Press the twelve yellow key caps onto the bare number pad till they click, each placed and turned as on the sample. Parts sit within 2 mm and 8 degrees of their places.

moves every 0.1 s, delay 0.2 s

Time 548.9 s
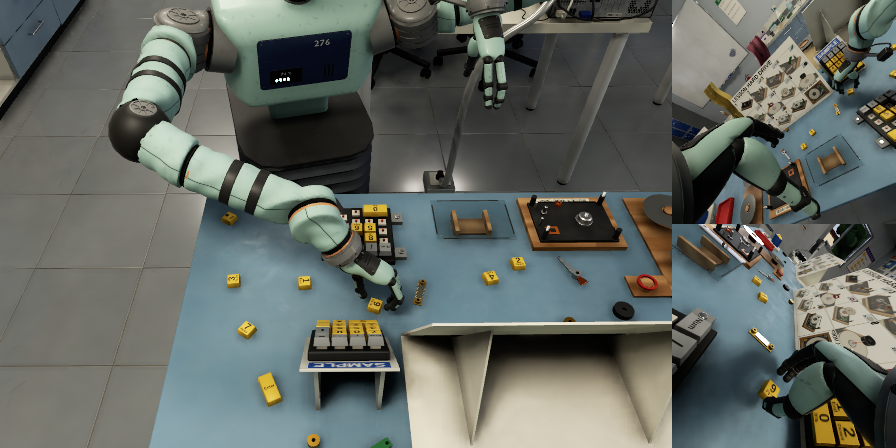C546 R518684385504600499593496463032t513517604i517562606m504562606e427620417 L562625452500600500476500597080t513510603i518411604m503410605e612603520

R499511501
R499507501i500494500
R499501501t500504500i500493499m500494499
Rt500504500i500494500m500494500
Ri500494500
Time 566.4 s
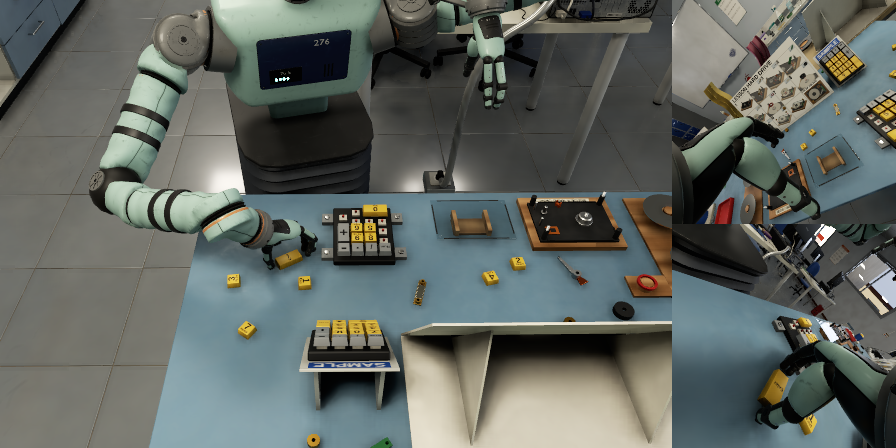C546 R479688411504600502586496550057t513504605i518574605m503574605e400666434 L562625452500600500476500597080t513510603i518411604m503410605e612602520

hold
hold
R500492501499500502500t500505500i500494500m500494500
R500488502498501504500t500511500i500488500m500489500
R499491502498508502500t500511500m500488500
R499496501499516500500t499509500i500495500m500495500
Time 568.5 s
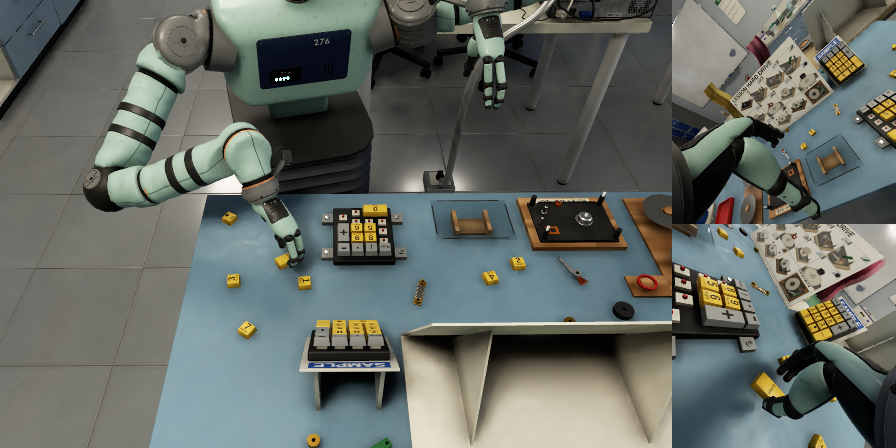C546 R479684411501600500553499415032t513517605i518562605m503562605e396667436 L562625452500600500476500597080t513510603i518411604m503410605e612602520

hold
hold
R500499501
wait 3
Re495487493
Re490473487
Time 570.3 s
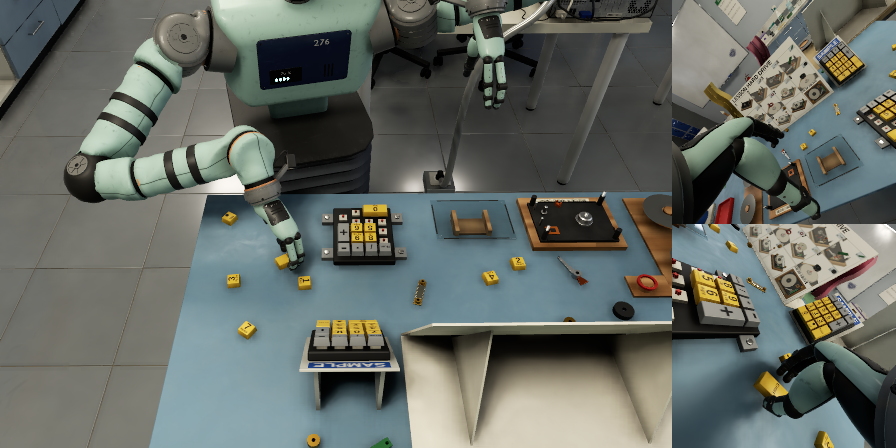C546 R479687411502600496550496414028t513519605i518560605m503560605e392657432 L562625452500600500476500597080t513510603i518411604m503410605e612603520

Rt500504500i500496500m500495500
Rt500499500i500496500m500499500
Rt500501500i500499500m500499500
Rt500506498i500498499m500498499
R499498501t501511497i500497499m500497499
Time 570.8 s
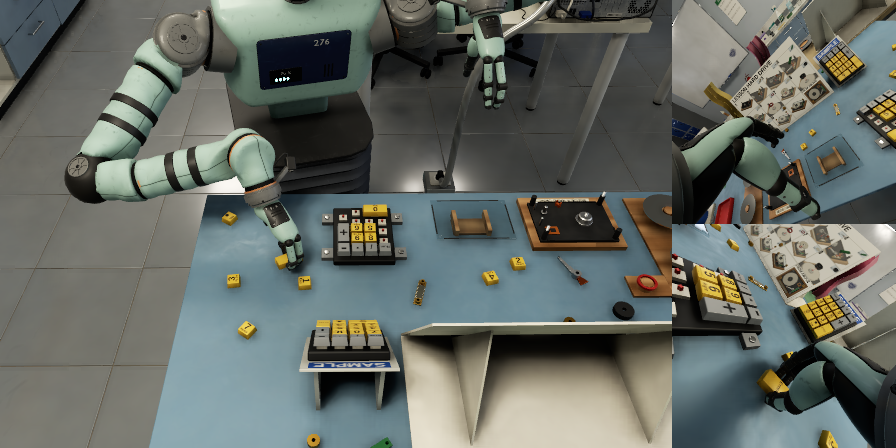C546 R479688411502600496550496414019t513523605i518555605m503554606e392657432 L562625452500600500476500597080t513510603i518411604m503410605e612603520

R499494501t501513496i500495498m500496498
R500489501500499500500t501511497i500494498
R501484502500495500500m500495498
R502480504500490500500
R507477508500484500500
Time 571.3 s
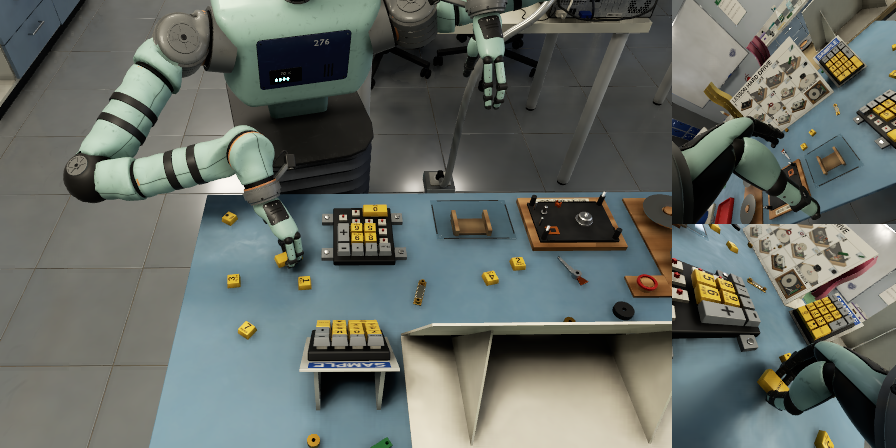C546 R479686411502600496551496414017t513525604i518555605m503554605e392656432 L562625452500600500476500597080t513510603i518411604m503410605e612603520

R513476513500479500500
R518481520500475500500
R522487524500472499500
R525492525501471499500
R525497526501471500500
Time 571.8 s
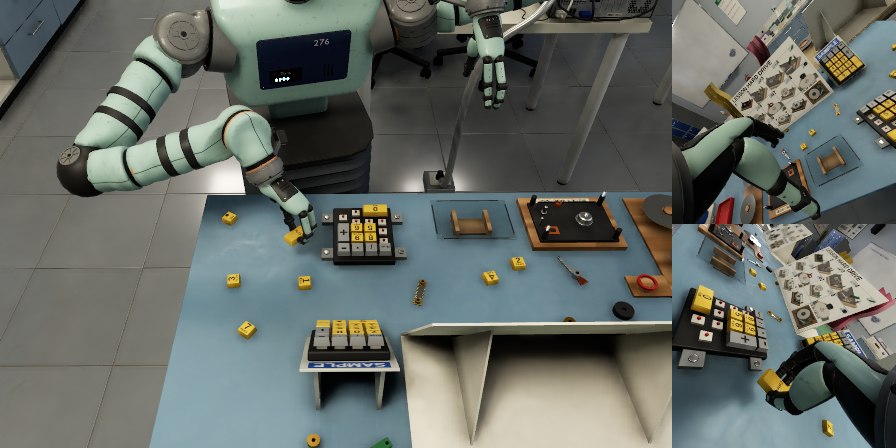C546 R485675417503600497576496436017t513525604i518555605m503554605e394650428 L562625452500600500476500597080t513510603i518411604m503410605e612603520

R525500527500472500500
R525503526500475499500
R521507522501480499500
R515510517501485499500
R508510510500490500500
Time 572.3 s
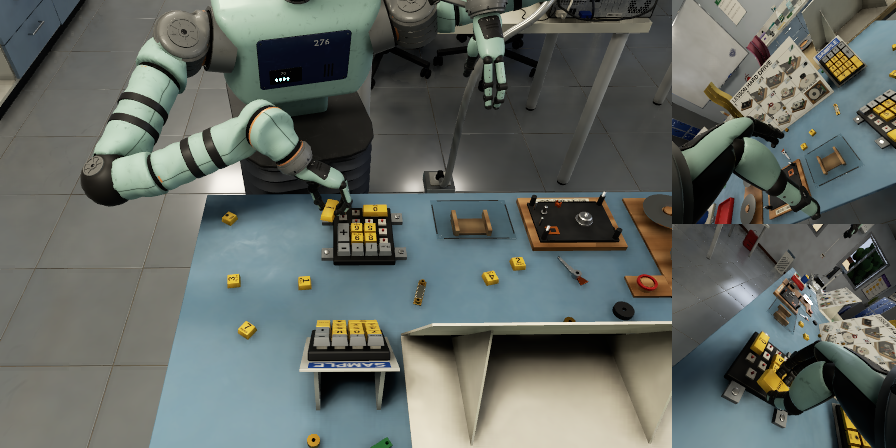C546 R499674430504600499599496483017t513525604i518555605m503554605e405652425 L562625452500600500476500597080t513510603i518411604m503410605e612603520

R503508505500495500500
R500503502500498499500
hold
hold
hold
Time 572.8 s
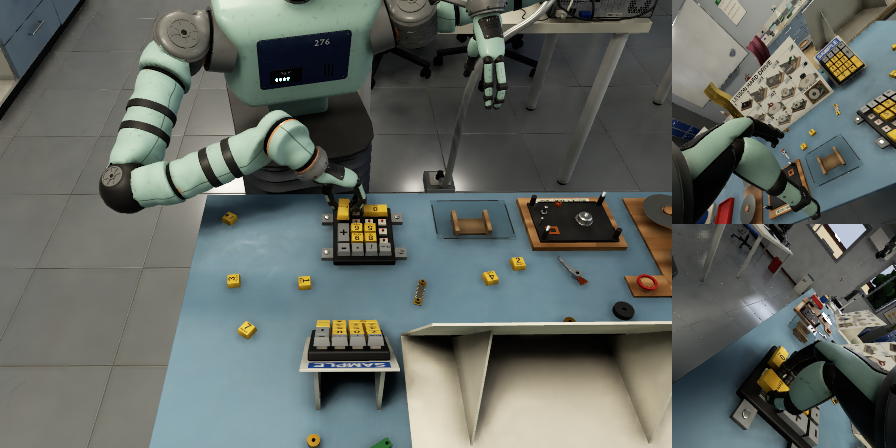C546 R504679435504600500600496500017t513525604i518555605m503554605e410657426 L562625452500600500476500597080t513510603i518411604m503410605e612603520

hold
R499502501500497500500
R499505500500495500500t500510498i499494499
R499505500
R499504501500499500500
R499504501
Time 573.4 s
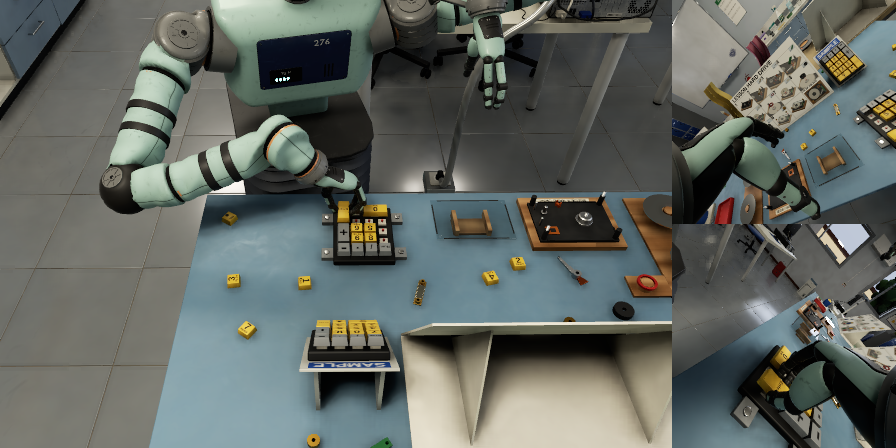C546 R504681435504600500600496505017t513525604i518555605m503554605e409658426 L562625452500600500476500597080t513510603i518411604m503410605e612603520

R499503501
R499502501
R499502501
hold
hold
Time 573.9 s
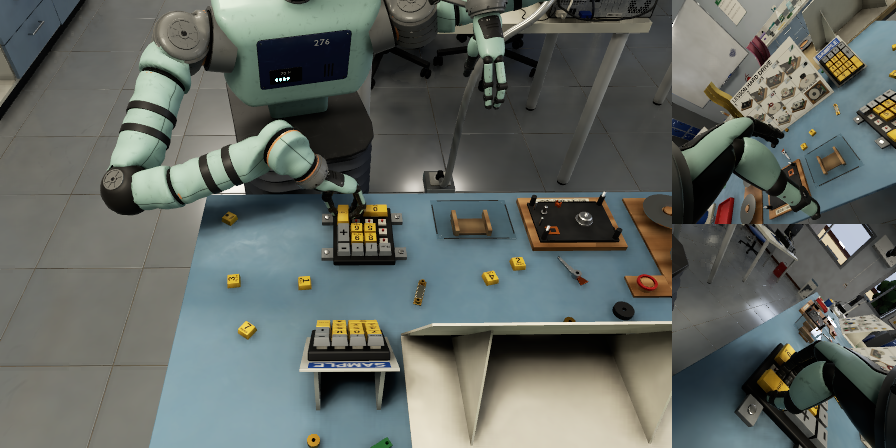C546 R504683435504600500600496505017t513525605i517554605m503554605e409659427 L562625452500600500476500597080t513510603i518411604m503410605e612602520

R499499500t500508498i500496499m501497499 L500506492t500498501i500502501m500503500
R499498500t500503500i500499500m500499500e501503501 L502515483t500492501i500508501m500508500
R499498500t500499500i500501500m500501500 L503522475499500500500t500489501i500511501m500512500
R499497501t500499500i500501500 L503526470t500488500i500512500m500512500
R499496501t500498500i500502500m500502500 L504529468t500488500i500511500m500512500
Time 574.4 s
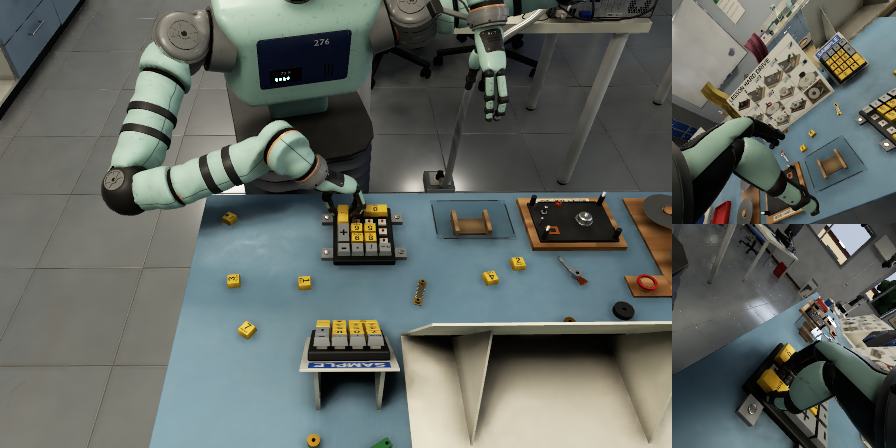C546 R504683435504600500600496505018t513524605i517555605m503554605e409660427 L563630447500600500476500597077t513506604i518416606m503415605e613605516

R499495501t500498500i500502500m500503500 L504531466498500499500t500488500i500511500m500512500
R499491501t500494500i500506500m500506500 L504532465t500487500i500512500m500512500
R498487500i500505500 L504532465t500496500i500501500m500501500
R494483498500505500500m500504500 L504531466t501486498i500507499m500503499
R488480494500511500500i500501500 L504532465498500499500t500498500i500504500m500504500
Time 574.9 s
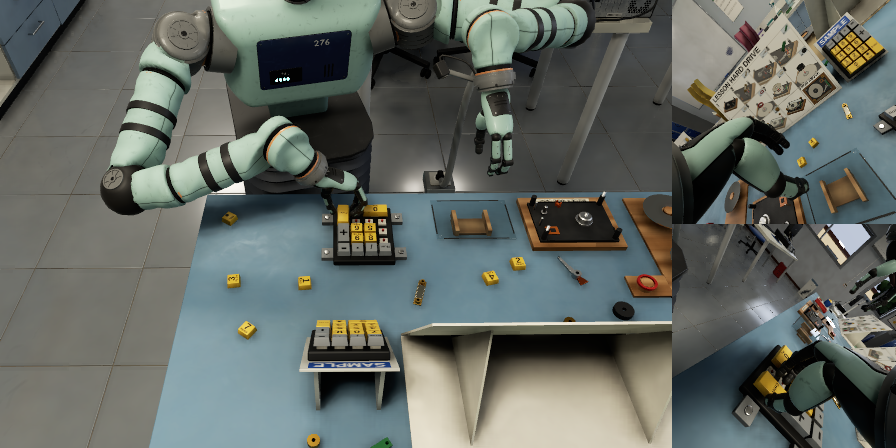C546 R504680435504600500600496505027t513520605i518559605m503559605e409659426 L565647427500600499476501597041t513488605i518434605m504434605e613620502

R478480487500515500500 L504532465t500497500m500505500e489537478
R469482482500517500500 L504533467i500500501m500502500
R463486479500518500500 L503536469498500500500t500488498i500507499m500502499
R461488477500518500500e462487513 L503537473t499500500i500501500m500501500
R460489476500518500500e463488516 L503535480498501499500
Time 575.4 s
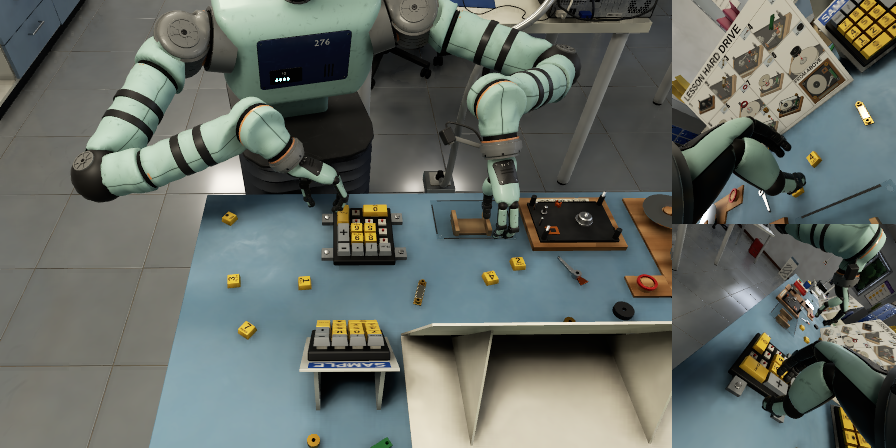C546 R493671428505600499598495480032t513517605i518562605m503562606e400650426 L568667408500600499476501597033t513483604i518437606m504437605e608638490

R460490476500518501500 L502531487t500506501
R461490477500518501500 L500523494498500499500
R461489476500518501500 L500513499
R460490476500518500500 L500505501
R460490476500518500500 L500500501
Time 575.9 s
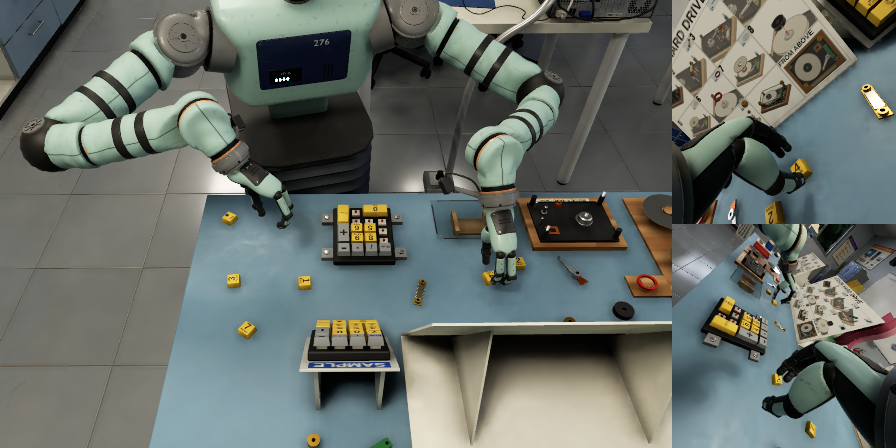C546 R471665415504600498585495448032t513517605i518562605m503562606e379641435 L569683400501600497477503597032t513483604i518439606m504438605e603650486

R461490476500518501500
R462490477500518501500
R466491479500517501500
R472492483499515501500e490490512
R480494489499510500500
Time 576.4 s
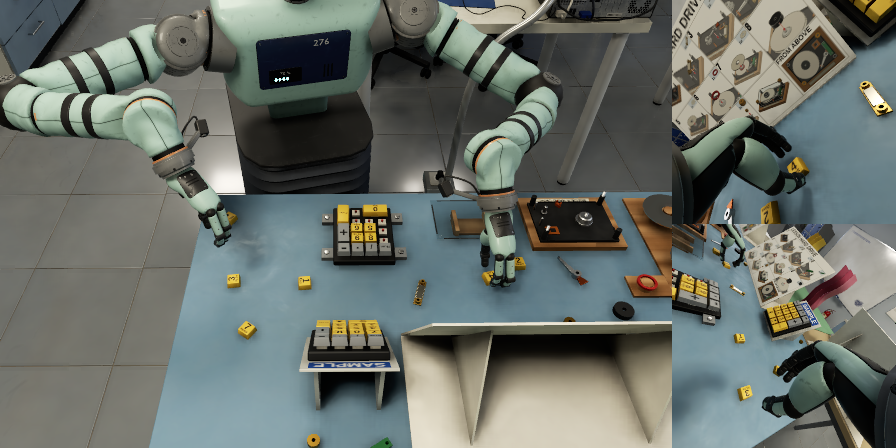C546 R449661401503600497562496422032t513517605i518562605m503562606e365628448 L569684399501600496477504597032t513483605i518439606m504438605e603651487

R488496494500505500500
R494497497
hold
hold
hold
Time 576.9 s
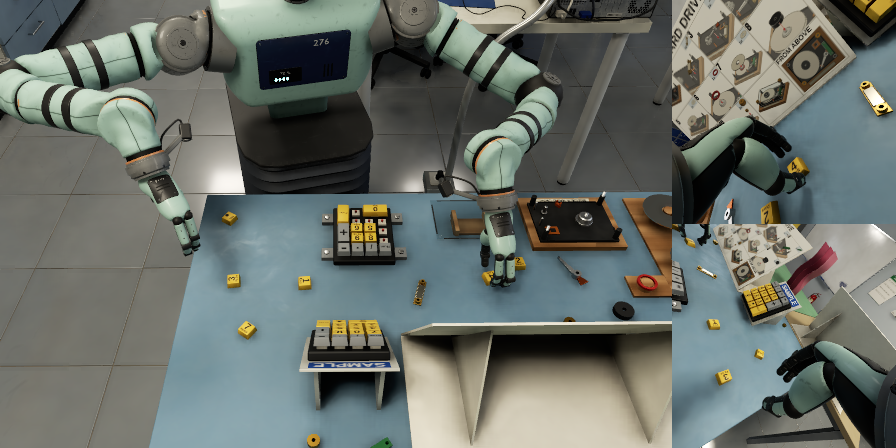C546 R441659396503600497552496414032t513517605i518562605m503562606e362623453 L569684399501600496477504597032t513483605i518439606m504438605e603651487

hold
hold
hold
R501499501 L500497501
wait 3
L501505502500499501500t500494500i500506500m500505500
L502511503500498501500
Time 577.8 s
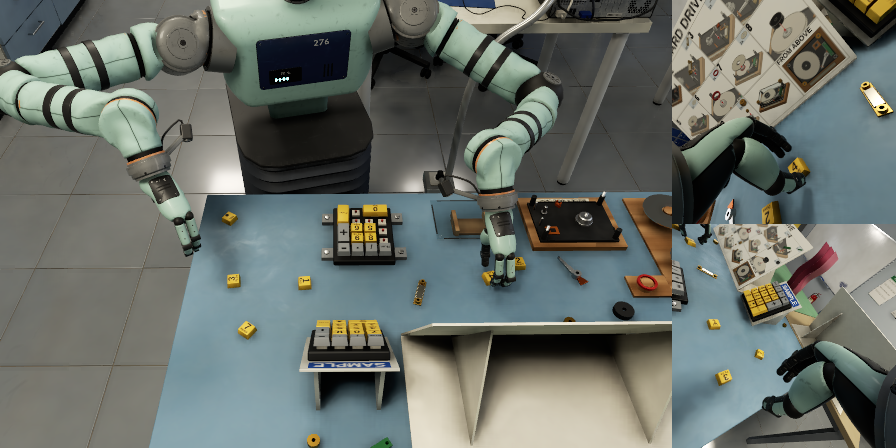C546 R441659396503600497552496414032t513517605i518562605m503562606e362624452 L569684399501600496477504597032t513483605i518439606m504438605e603651487

L502508502i500506500m500505500
Lt500495500i500506500m500505500
Li500506500m500505500
Lt500501500i500501500m500505500
Lm500503500
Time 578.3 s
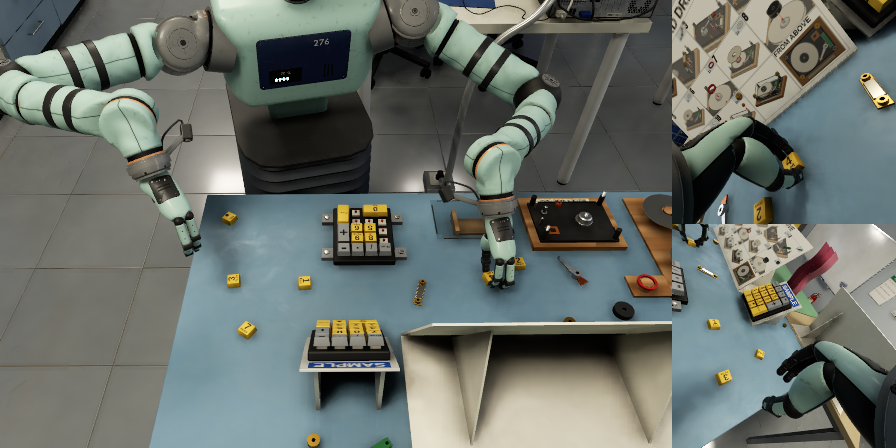C546 R441659396503600497552496414032t513517605i518562605m503562606e362624452 L569688400500600496475504597020t513477605i518445606m504443605e603652488

Lt500494498i500505498m500500499
Lt501488497i500508498m500500499
L500498501t501486497i500509498m500501499
L500494501m500503499
L500488501t501489497i499509497
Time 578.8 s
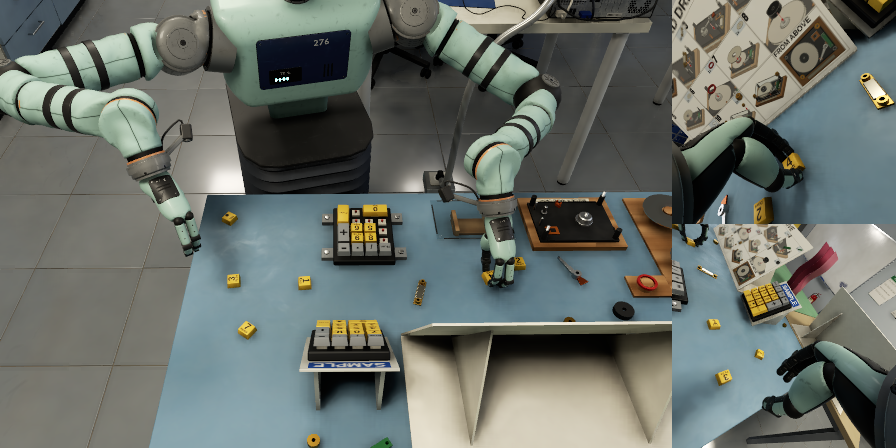C546 R441659396503600497552496414032t513517605i518562605m503562606e362624452 L569688400500600496475504597018t513477604i518447605m504446605e603652488

L497480503500501500500
L493474505500503500500
L481473510500505500500
L470476517500505500500
L462483521500506500500
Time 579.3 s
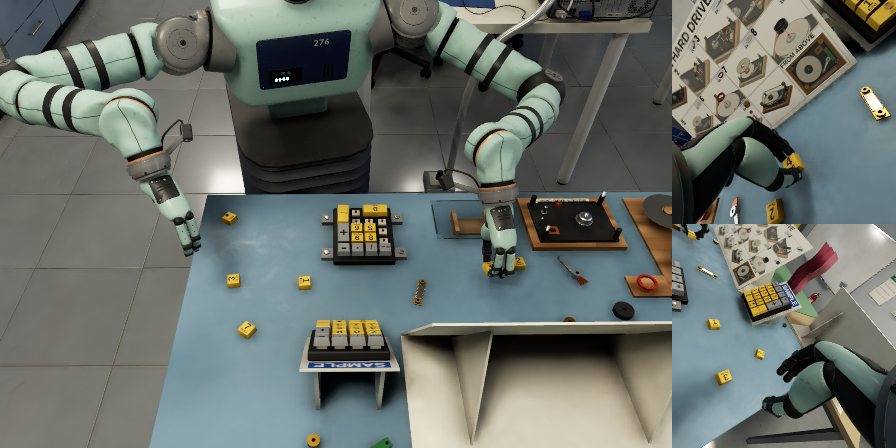C546 R441659396503600497552496414032t513517605i518562605m503562606e362624452 L568680401500600496477504597017t512476604i518448606m504446605e604649487

L457491524500506500500
L454496525500506500500
L453499525501506500500
L454500525501505500500
L455502524500505501500
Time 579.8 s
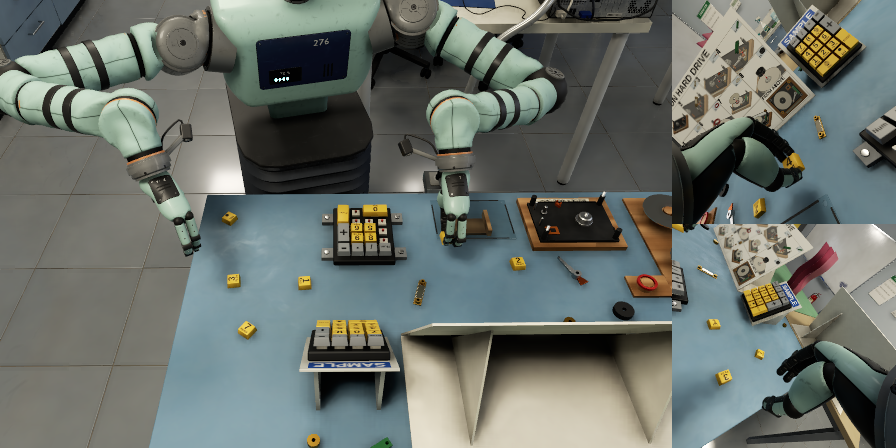C546 R441659396503600497552496414032t513517605i518562605m503562606e362624452 L547673412501600495488505599017t512476604i518448606m504446605e602646482

L461506521500506501500
L470509517501505500500
L481510511501503500500
L491509506500502501500t503488497
L497505503
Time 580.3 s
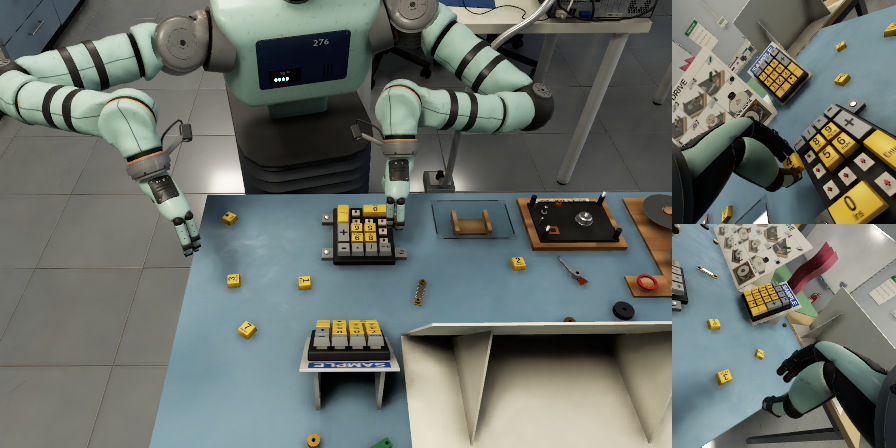C546 R441659396503600497552496414032t513517605i518562605m503562606e362624452 L525676424500600496498504600017t512476604i518448606m504446605e594649473

hold
hold
hold
hold
L501502502500498500500
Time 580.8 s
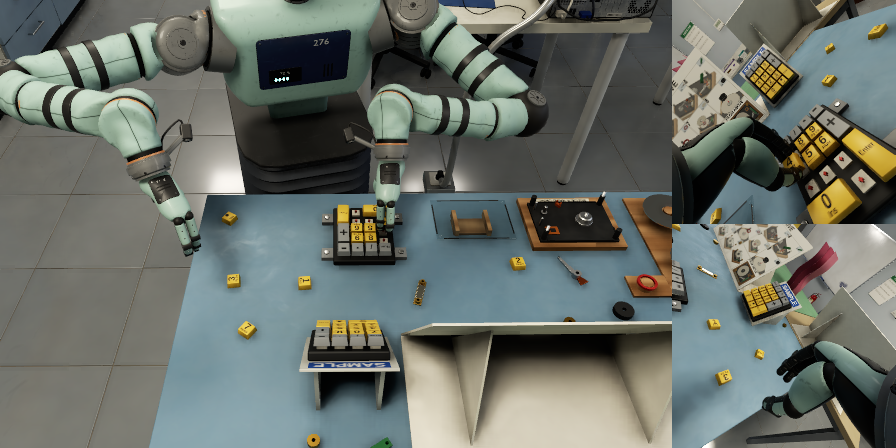C546 R441659396503600497552496414032t513517605i518562605m503562606e362624452 L522679425500600496499504600017t513476604i518448606m504446605e592652473

L501506502500496500500
L501506501
L500504501
L500503501
L501503501
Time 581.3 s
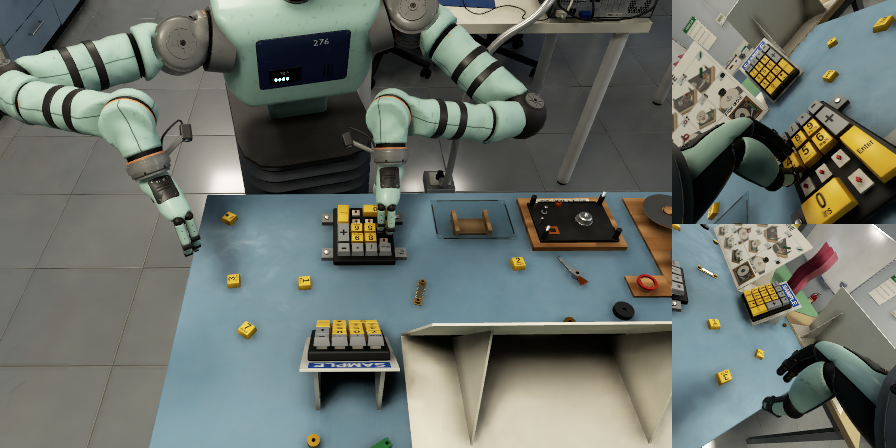C546 R441659396503600497552496414032t513517605i518562605m503562606e362624452 L523681425500600496496504600017t513476604i518448606m504446605e592653473

L501503501t501488497
L500502501
hold
L500501501
hold
hold
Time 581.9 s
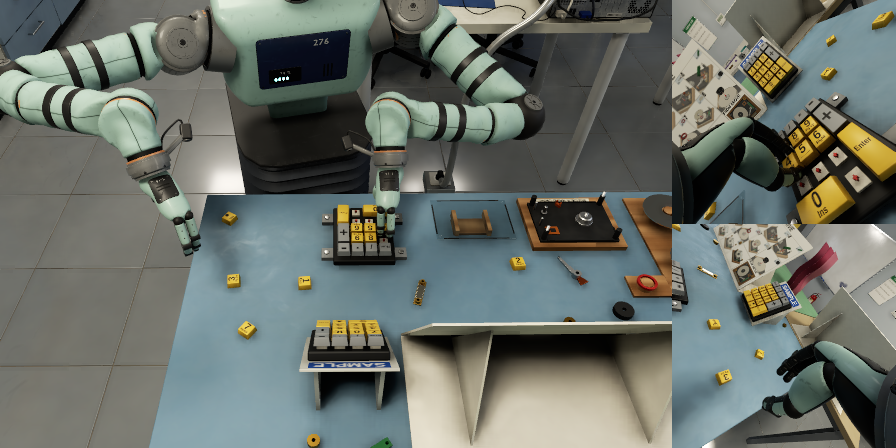C546 R441659396503600497552496414032t513517605i518562605m503562606e362624452 L523683425500600496496504600017t513476604i518448606m504446605e592655474

L500499501t500494499i500505499m500501500
L500498501t501500500i500501500m500501500
Lt500501500i500499500m500499500
L500498502t500502500i500498500m500498500
L500497502t500502500i500498500m500497500
L500495501t500503500i500497500m500497500
L501490501t500505500i500492500m500494500
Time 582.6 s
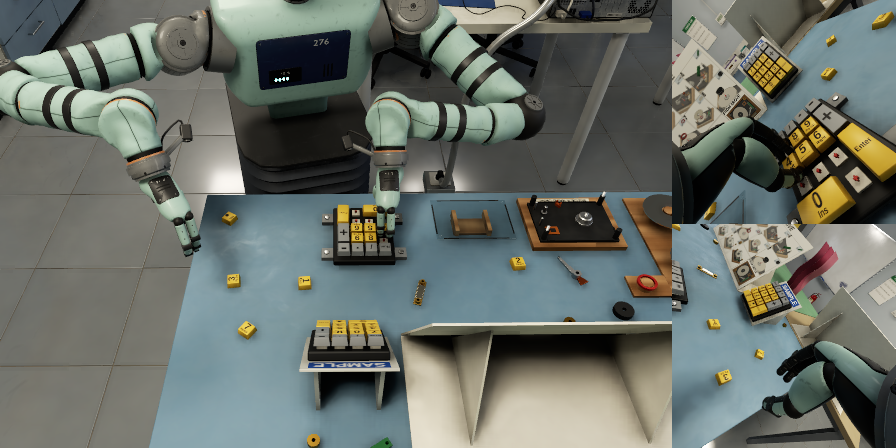C546 R441659396503600497552496414032t513517605i518562605m503562606e362624452 L523683425500600496496504600020t513478605i518446606m503445605e592654474

L500487501t500504500i500493500
L494483496
L486481490i500499499
L476484481500499500500
L468489474
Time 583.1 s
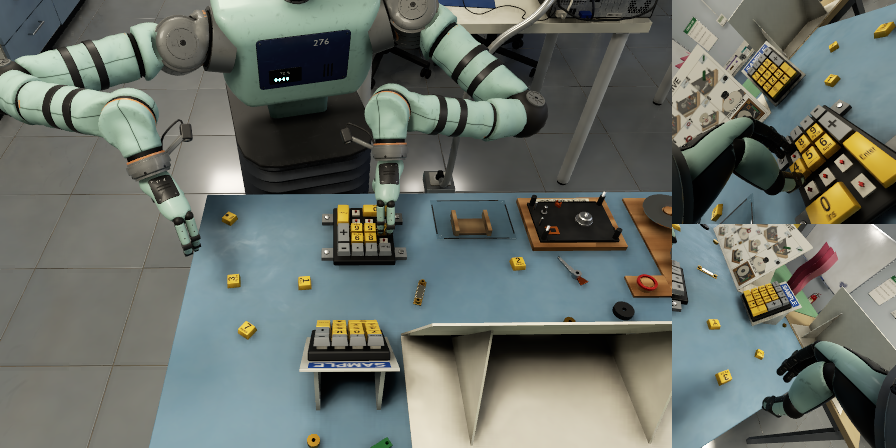C546 R441659396503600497552496414032t513517605i518562605m503562606e362624452 L522678425500600496496504600032t513483605i518438606m503439605e591651471

L462493470e460501472
L460496469
L460500469
L461503469
L467509474499499501500
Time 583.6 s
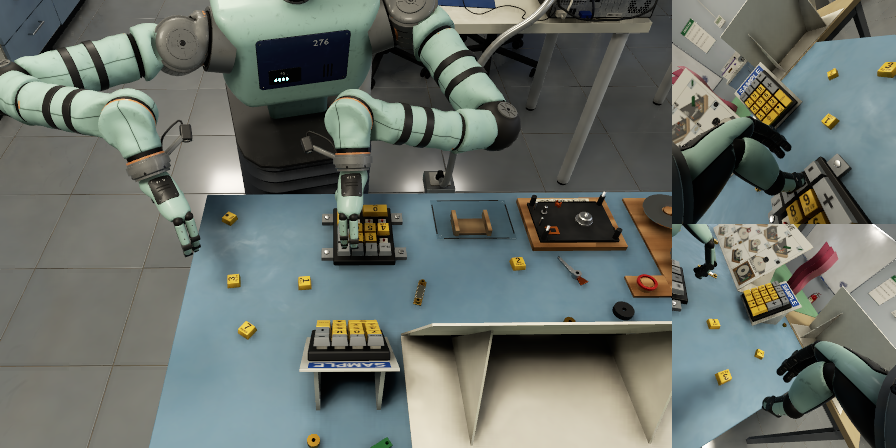C546 R441659396503600497552496414032t513517605i518562605m503562606e362624452 L503673410500600497495503600032t513483605i518438605m503438605e572647456

L475515480
L485514489
L494511497
L499506500
L501501501499500500500
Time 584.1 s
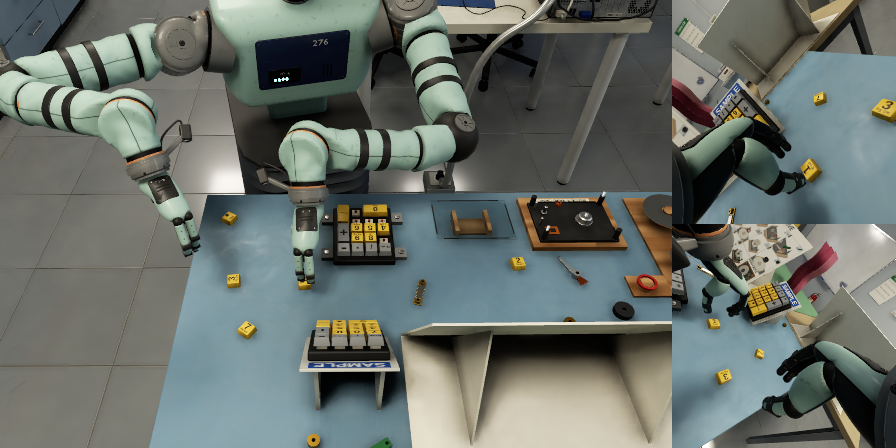C546 R441659396503600497552496414032t513517605i518562605m503562606e362624452 L487679397500600497494503600032t513483605i518438605m503438605e554649450

hold
hold
hold
hold
Le495513504
Le490524508
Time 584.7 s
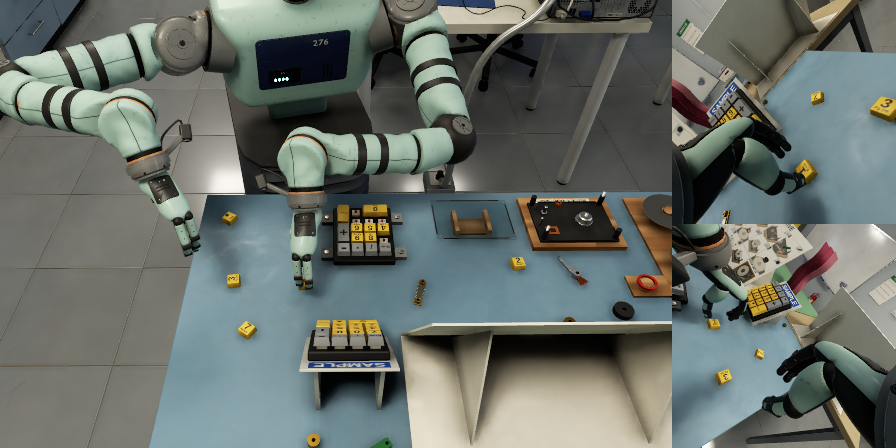C546 R441659396503600497552496414032t513517605i518562605m503562606e362624452 L487681397500600496494504600032t513483605i518438605m503438605e554650451

Le488525509
hold
hold
hold
L500504502500499500500
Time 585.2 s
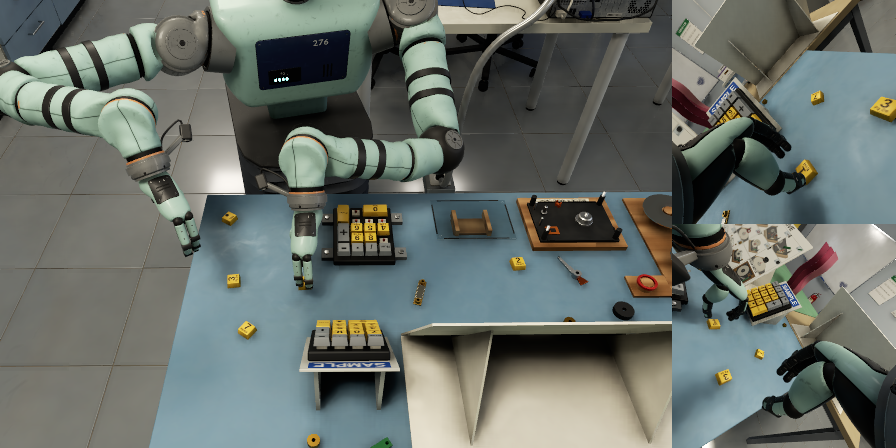C546 R441659396503600497552496414032t513517605i518562605m503562606e362624452 L487681397500600496494503600032t513483605i518438605m503438605e550659454

L499508503500498500500
L499507503
L500505502499499500500
L501506502
L501507502
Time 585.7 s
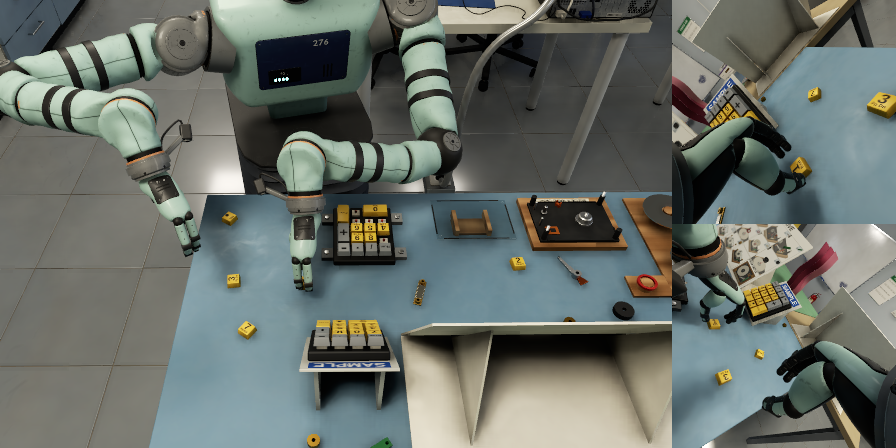C546 R441659396503600497552496414032t513517605i518562605m503562606e362624452 L486684397500600496492504600032t513483605i518438605m503438605e549660454

L501505501
L501502501
hold
hold
hold
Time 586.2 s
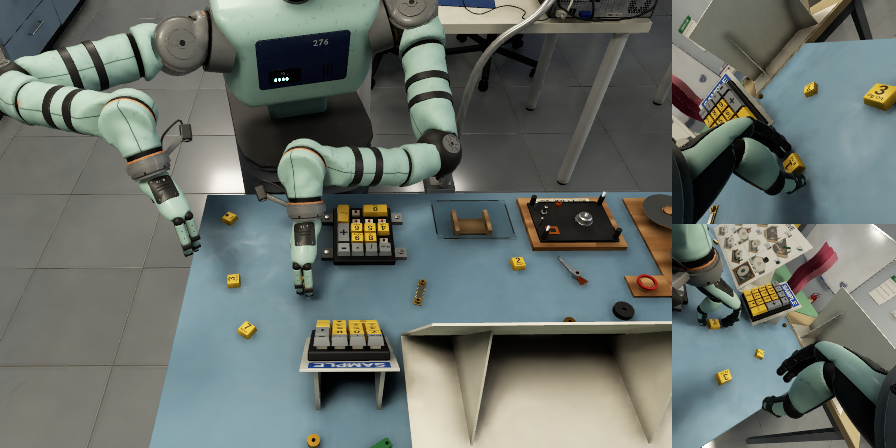C546 R441659396503600497552496414032t513517605i518562605m503562606e362624452 L486687397500600496492504600032t513483605i518438605m503438605e550662455

hold
Lt500494500i500504500m500505500
hold
Lt500494500i500504500m500505500
Lt500495500i500504500m500505500
Lt500496500i500504500m500505500
Lt500496500i500504500m500505500
Lt500500499i500504501m500499500
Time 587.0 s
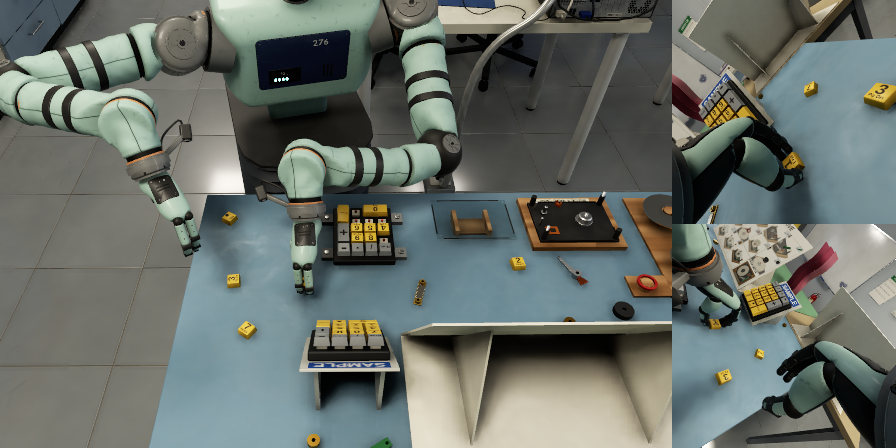C546 R441659396503600497552496414032t513517605i518562605m503562606e362624452 L486687397500600496492504600021t513477605i518443605m503444605e550662455

L500499501t500495498i500501499m500501499
Lt500491498i500503499m500502499
Lt501487497i500505498m500504499
L501496502
L501491502i499506498m500505498
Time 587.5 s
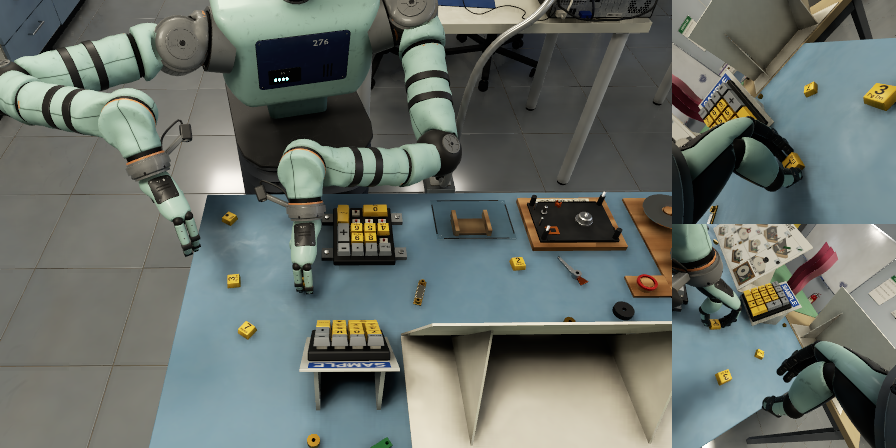C546 R441659396503600497552496414032t513517605i518562605m503562606e362624452 L486687397500600496492504600018t513476604i518445605m503445605e550662455

L501486502500503500500i499507498
L502482503500508500500
L506478506500515500500
L512477512500521500500
L518479517500526500500
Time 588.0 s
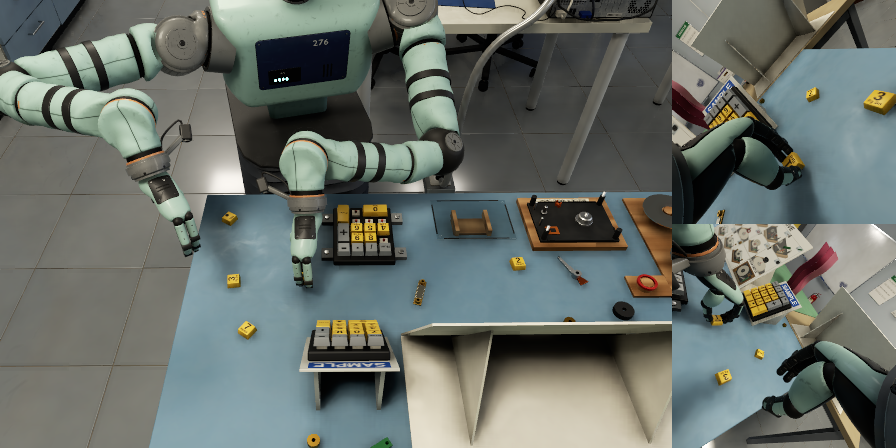C546 R441659396503600497552496414032t513517605i518562605m503562606e362624452 L487682398500600496497504600016t513474604i517445605m503446605e551660455

L522484522501530500500
L525489525501531500500
L526494526501532500500
L527497526501532500500e532507523
L527498526501532501500e528507523
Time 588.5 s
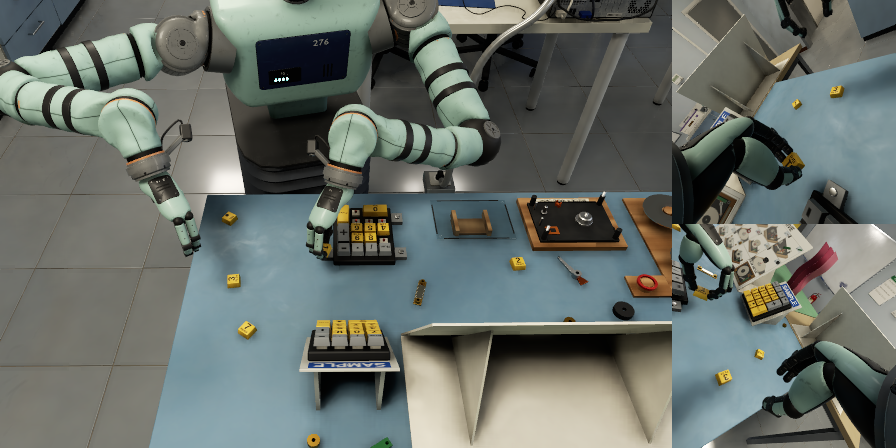C546 R441659396503600497552496414032t513517605i518562605m503562606e362624452 L496673407499600496546504589016t513474604i517445605m503446605e570658460

L526499526501533501500e525504522
L526500525501532500500e521501519
L526501526501531500500e518500518
L526503526501529500500e516500517
L524505523501525500500
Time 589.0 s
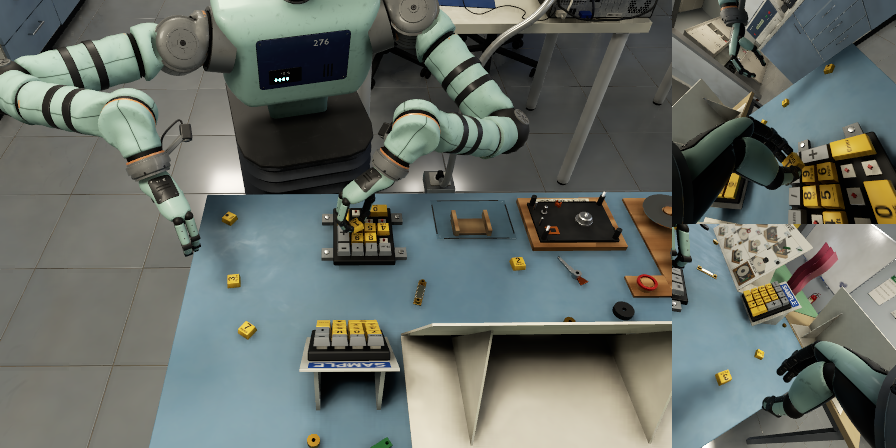C546 R441659396503600497552496414032t513517605i518562605m503562606e362624452 L511673421496600497589504546016t513474604i517445605m503446605e586660472

L520509519501520500500
L514510514501515500500
L507509507501509500500
L502506503501504499500
L501502502
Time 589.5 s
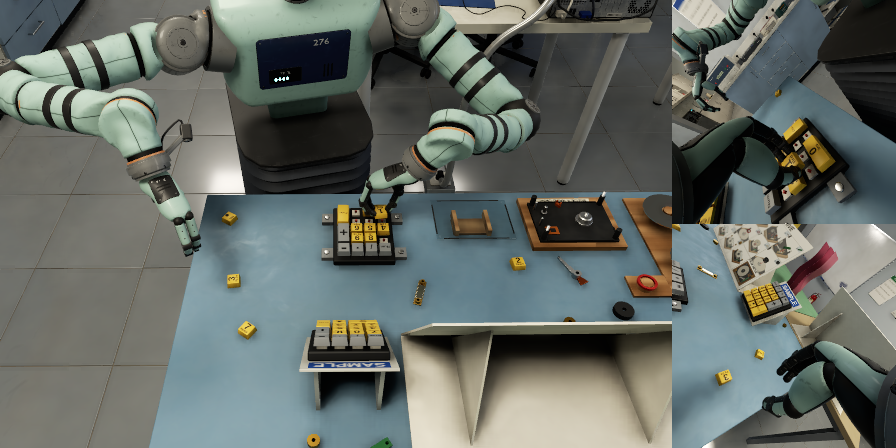C546 R441659396503600497552496414032t513517605i518562605m503562606e362624452 L522677432495600499600505504016t513474604i517445605m503446605e593661480

hold
hold
Lt500490497
hold
hold
L500502501500504500500
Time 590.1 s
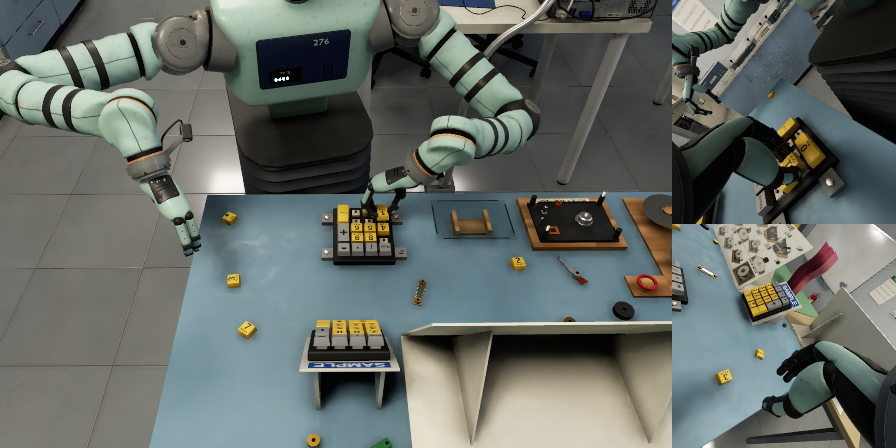C546 R441659396503600497552496414032t513517605i518562605m503562606e362624452 L523679432496600500600504501016t513474604i517445605m503446605e593662480

L501505502499507500500
L501505502
L500504501500502500500
L500504501
L500504501
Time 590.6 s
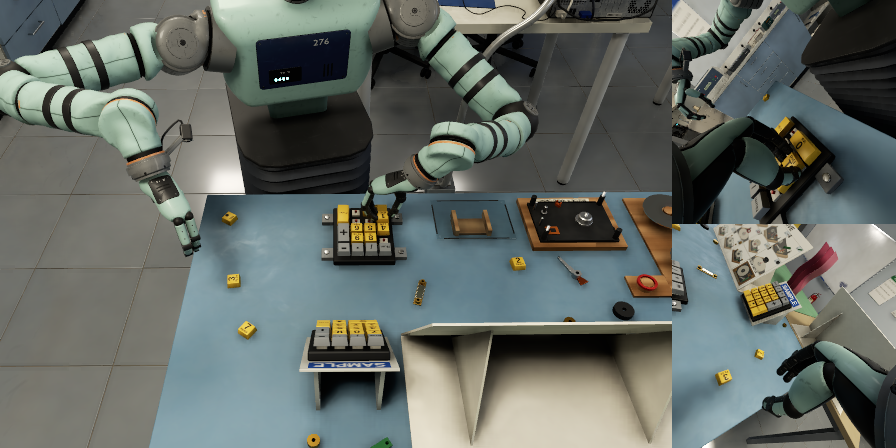C546 R441659396503600497552496414032t513517605i518562605m503562606e362624452 L523681432496600500600504494016t513475604i517445605m503446605e592663480

L500503501
hold
L501501501
hold
hold
L500499501t500495498i500503499m500502499
